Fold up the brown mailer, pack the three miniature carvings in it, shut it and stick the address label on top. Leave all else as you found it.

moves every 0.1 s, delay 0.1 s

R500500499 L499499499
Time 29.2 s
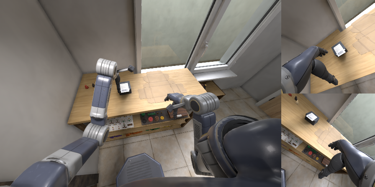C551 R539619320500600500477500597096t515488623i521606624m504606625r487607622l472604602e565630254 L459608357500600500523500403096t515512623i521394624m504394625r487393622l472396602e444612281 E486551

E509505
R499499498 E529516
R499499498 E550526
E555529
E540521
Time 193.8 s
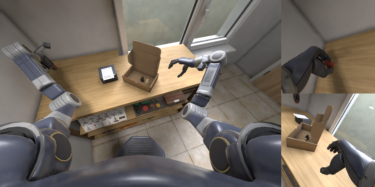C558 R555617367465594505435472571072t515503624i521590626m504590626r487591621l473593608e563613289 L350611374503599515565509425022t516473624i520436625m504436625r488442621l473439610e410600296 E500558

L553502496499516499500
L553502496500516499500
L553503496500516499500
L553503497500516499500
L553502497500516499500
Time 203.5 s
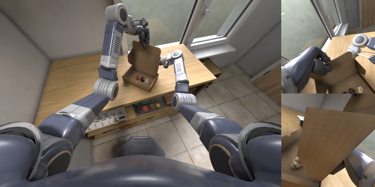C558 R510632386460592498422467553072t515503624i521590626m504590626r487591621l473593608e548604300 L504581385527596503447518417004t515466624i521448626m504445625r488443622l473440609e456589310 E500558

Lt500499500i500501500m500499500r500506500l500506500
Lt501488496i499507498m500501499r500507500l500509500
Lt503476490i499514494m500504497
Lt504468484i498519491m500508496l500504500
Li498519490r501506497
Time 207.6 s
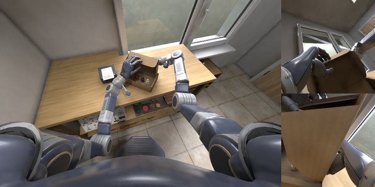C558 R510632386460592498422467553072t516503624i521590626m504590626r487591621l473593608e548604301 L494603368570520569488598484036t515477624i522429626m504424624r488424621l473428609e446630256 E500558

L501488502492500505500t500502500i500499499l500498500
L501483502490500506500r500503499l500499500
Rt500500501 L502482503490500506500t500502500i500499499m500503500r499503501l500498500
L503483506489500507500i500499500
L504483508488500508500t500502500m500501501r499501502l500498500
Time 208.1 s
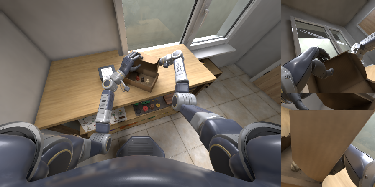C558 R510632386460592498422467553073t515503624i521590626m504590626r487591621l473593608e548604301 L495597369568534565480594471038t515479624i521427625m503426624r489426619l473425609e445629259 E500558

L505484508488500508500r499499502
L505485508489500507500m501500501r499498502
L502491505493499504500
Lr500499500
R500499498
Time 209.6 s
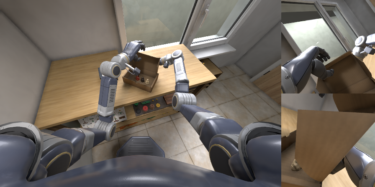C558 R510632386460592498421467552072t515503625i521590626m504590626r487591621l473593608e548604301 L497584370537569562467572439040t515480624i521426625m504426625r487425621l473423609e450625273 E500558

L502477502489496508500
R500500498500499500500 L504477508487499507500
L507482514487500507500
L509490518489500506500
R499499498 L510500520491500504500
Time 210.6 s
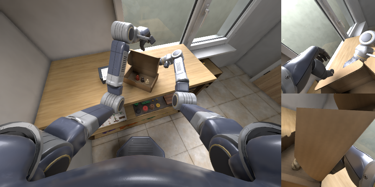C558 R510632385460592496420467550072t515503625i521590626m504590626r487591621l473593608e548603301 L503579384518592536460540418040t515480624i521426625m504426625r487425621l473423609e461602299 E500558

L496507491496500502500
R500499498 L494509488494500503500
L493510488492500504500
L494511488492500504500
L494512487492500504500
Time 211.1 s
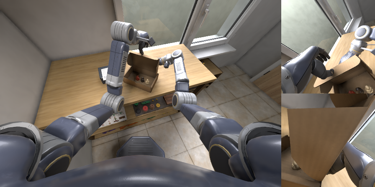C558 R510632385460592497420467549072t515503625i521590626m504590626r487591621l473593608e548603301 L501584379513596527458530414039t515479624i521426625m504426625r487425621l473423609e461602299 E500558

L494512487493500503500
L494511487494500503500
L494511487495500503500t501502501
L494511487495500502500t501503501
L493513487496500501500
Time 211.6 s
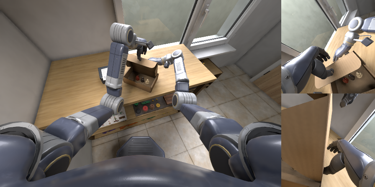C558 R510632385460592497420467549072t515503625i521590626m504590626r487591621l473593608e548603301 L498590372507599515457517411038t515479624i521426625m504426625r487425621l473423609e460604299 E500558

L493514486
L494514486501500500500t500503500
L494514487
L495514489501500499500
L497513492502500499500
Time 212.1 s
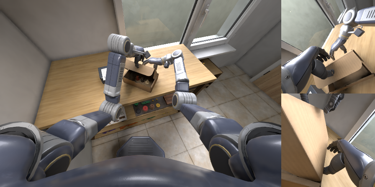C558 R510632385460592497420467549072t515503625i521590626m504590626r487591621l473593608e548603301 L494598365507599514457515411041t515482624i521426625m504426625r487425621l473423609e458610293 E500558

L498512494503500499500
L498512495t500499500
L499513497
L500514499t501497500
L501514501498500501500
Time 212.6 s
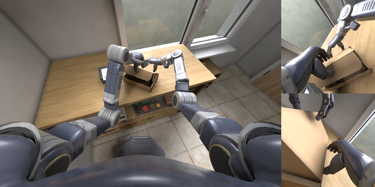C558 R510632386460592497420467549072t515503625i521590626m504590626r487591621l473593608e549603302 L493604363508598516457518411043t514484624i521426625m504426625r487425621l473423609e456616287 E500558

L501514502495500502500t501496500
L501514502495500502500t501495500
Rt502500500i500501500 L501514500t501493500
L500514498502500500500t502492500
L499514496505500498500t502490500
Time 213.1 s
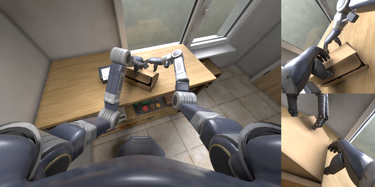C558 R510632386460592497420467549073t513502625i521590626m504590626r487591621l473593608e549603302 L493612362505599510457511410045t514486625i521426625m504426625r487425621l473423609e455617286 E500558

Rt503501500 L499511497t503489499
L500505499503500499500t503488499
Rt504501500 Lt503488499
Rt505501500 Lt502491499i500501500m500501500r500506500l500505500
Lt501490499i500503500m500502500
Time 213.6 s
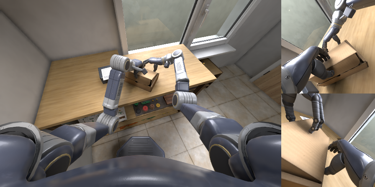C558 R510632386460592497420467549073t513503624i520591626m504590626r487591621l473593608e549603302 L492615361506599514457515411043t514484625i521426625m504426625r487425621l473423609e453621280 E500558

Rt506501500i501501500
L501503500502501499500
Ri502501500 L500507498504501497500
Rt506500500 L499509496506500497500m500501500
R498500498499500500500 L499513496506500497500
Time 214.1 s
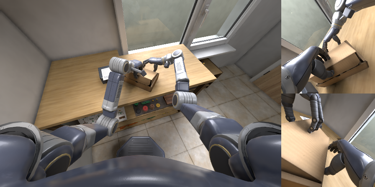C558 R510632386460592497420467549072t513503624i521591626m504590626r487591621l473593608e549603302 L492616361509598518457520412042t514484625i521428625m504425625r487431621l473428609e452622278 E500558

Rt507500500 L499515495503500498500t502492499r500501500
L498518494r500501500
L497518493t501497500i500502500m500503500r500502500
Rt507500501 L496517490496500501500t500502501i500502500m500502500r500502500
L495517488494500502500t500504501i500501500m500501500r500502500l500498500
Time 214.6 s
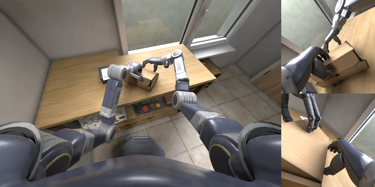C558 R510632386460592497420467549073t515503624i522591626m504590626r487591621l473593608e548602302 L491617359511596526458528414044t514481624i521423626m504420626r487426622l473428609e450626271 E500558

R498499498 L494518488490500503500t500505500i500500499m500501500r500501499l500496500
Ri499499500 L495520489489500503500t500503500i500503500r500503499l500497500
Rt501502500 L495524490491500503500t500503500i500504500m500504500r500504499l500497500
Rt500502500 L495528491t501510500i500496500m501498500r501492500l500485500
Rt499502500 L496532492t501509500i500496500r501492499l500487500
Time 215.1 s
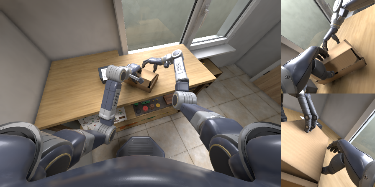C558 R509632386460592496420467549073t519503625i521591626m504590626r487591621l473593608e548603302 L489618356510597523457525413059t514487625i521414625m503411625r486417622l473424609e449626270 E500558

L496533494r502493500
Rt500501500 L498531496l500497499
L498529498489500503500i500508501m500512501r501502501
Li500511502m500515502r501504501
Rt500501500 Lt500499500i500513502m500517502r501505501
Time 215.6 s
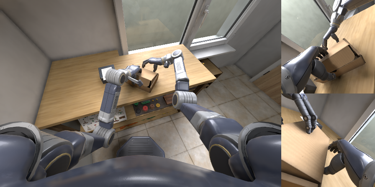C558 R510632387460592497420467549072t516503624i521590625m504590626r487591621l473593608e548602303 L489619356511596525458528414078t515495625i521403624m504401624r488406621l473410609e448627267 E500558

Li500514502m500519502r501506501
Li500516502m500520502r501507501
Ri501501500 Li500517502m500522501r500508501
L498528496i500517502m500523501
Li500518501m500524500r500508500
Rt500499500 Li500518501m501525500
Li500518500m501525499
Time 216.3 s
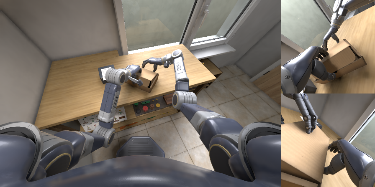C558 R509632386460592496420467550072t516504624i521591625m504590626r487591621l473593608e548602303 L489619356511596526458528414074t515494625i521407625m504405625r488410622l473410609e448627267 E500558

Li500518500m501526499r501506500
Li500519500m500526499
Lm500527498r500505500
Lm500527498
Li499518500m500527498
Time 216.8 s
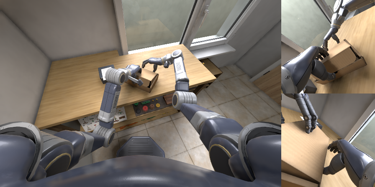C558 R509632386460592496420467549073t516503624i521591626m504590626r487591621l473593608e548603303 L489618356511596526458529414071t515494625i521410625m504407625r488412621l473410609e448627268 E500558

Lm501528498
Ri500499500 Lm501528497r500503500
Li500518500m501528497
Lm501528497r500501500
Lm501529497
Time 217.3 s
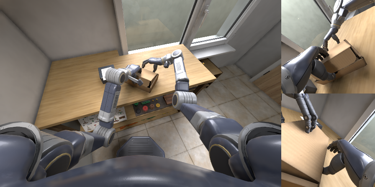C558 R509632386460592496420467549073t515503624i521591625m504590626r487591621l473593608e548603303 L489618356512596526458529414069t515494625i521412625m504409625r487414621l473410609e448627268 E500558

Li500517499r500500501
L497530494t500501500i500507500m500512500r500501500l500503501
R499500500 L498525496489500504500t501494500i500505500m500505500l500504501
R498500499 L500520498i500504500m500503500
L500518500491500503500r500501500
L501517501t500498500m500504501
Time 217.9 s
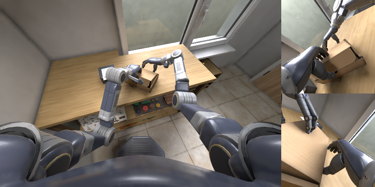C558 R509632386460592497420467550073t515503624i521590625m504590626r487591621l473593608e548603303 L490618356511596524458527413066t515489625i521411625m504408624r487413621l473414610e449627269 E500558

R499501499 L501516501493500502500i500505501
Ri500501500 L501515501
L500513501494500502500r500501500
L501512501495500502500
L501511502496500502500r500501500
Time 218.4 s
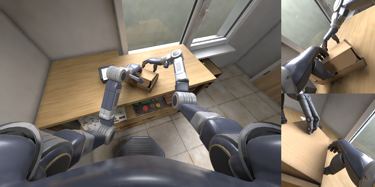C558 R509632386460592497420467550073t515503624i521591625m504590626r487591621l473593608e548603302 L490618357511597523458526413063t515489625i521412625m504409625r487413621l473414610e449626270 E500558

Lr500501500
L500510501
L500510500r500501500
Lr500501500
hold
Lr500501500
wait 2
Rt500501500 Lr500501500
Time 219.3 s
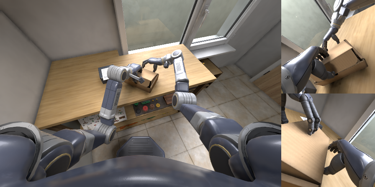C558 R509632385460592496420467550072t515503624i521591625m504590626r487591621l473593608e548603302 L491618358511597523458526413063t515489625i521413625m504410625r487415621l473414610e450626270 E500558

hold
Ri501500500
Rt501500500
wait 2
L501508502497500501500
L502505504498500500500
L503502505499500500500
Rt501500500 L503500505500500500500r500501500
R500499498 L503498507t500494500i500504500m500504500l500502500
L504498509t500492500i500503500l500504500
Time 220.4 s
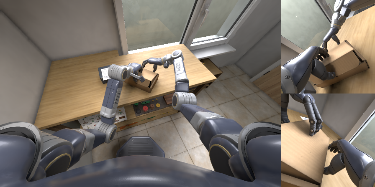C558 R509632385460592496420467550072t515503624i521591625m504590626r487591621l473593608e548603301 L492618359511597523458526413064t515492625i521415626m504411625r487416621l473414610e450625271 E500558

L505499510499500501500r500501500
L505500509
L503500505
Ri502500500 Li500502500r500501500
Lt500491500
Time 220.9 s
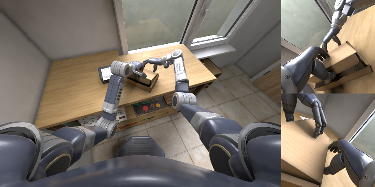C558 R509632385460592497420467550072t515503624i521591625m504590626r487591621l473593608e548603301 L493618363510597521458523412060t515491625i521418625m504415625r487417621l473418610e452623275 E500558

Lt501488499i500505500m500502500r500502500l499501500
Lt501487499m500503500
Rt502499501 Lt501486499i500506500m500504500l500502500
Lt500485498i500508499m500505499r500502500l500503500
Rt502499500 Lt500485498i500510499m500505499l500504500
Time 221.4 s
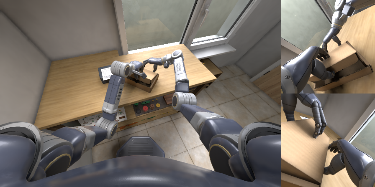C558 R509632385460592497420467550072t515503624i521591625m504590626r487591621l473593608e548604301 L493618363510597521458524413054t515487624i521420626m504417625r488419621l472419610e452624275 E500558

Rt502497500 Lt500486498m500506499l500504500
Rt500503500i500497500m500499500 Lt501487498i500509499r500502500l500503500
Rt500510500i499494500m500497499 Li500509499m500505500l500503500
Rt500515500i499492500m500496499 Lt500491499l500503500
Rt500510500i500495501m500498500 Lt500495499i500506499m500503500
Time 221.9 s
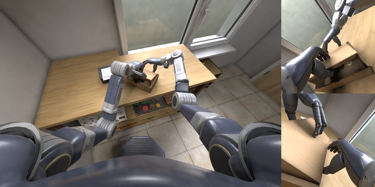C558 R509632385460592496420467550069t515505625i521589625m504589625r487591621l473593608e548604301 L494618363510597522458525413042t515480624i521424625m504421625r488421621l473424610e451624275 E500558

Ri500499500 Lt500497500i500504500
Rt500497499i500502500m500502500 Lt500499500i500503500m500502500
Rt500494500i500503500 L500502499498500501500t499500500i500502500
Rt500493500i500503500m500502500 L499505499496500502500m500501500
Rt500494500i500503500 L499507498495500502500t500498500i500502500
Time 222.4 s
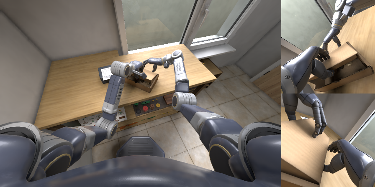C558 R509632385460592496420467550060t515512625i521586626m504588625r487591621l473593608e548604301 L494618363510597522458524413046t515483624i521424626m504421625r488422621l473426610e452623275 E500558

Rt500496500 L499508497496500502500t500497500
Rt500497500i500502500m500501500 L498508495496500502500t500498500i500501500m500501500
L497509493495500502500t500498500i500501500m500501500
Rt500498500 L496508492495500502500t500500499i500499500m500499500r500497500l500497500
Ri500501500 L496506491496501502500t501500500i500499500m500499500r500495500l500495500
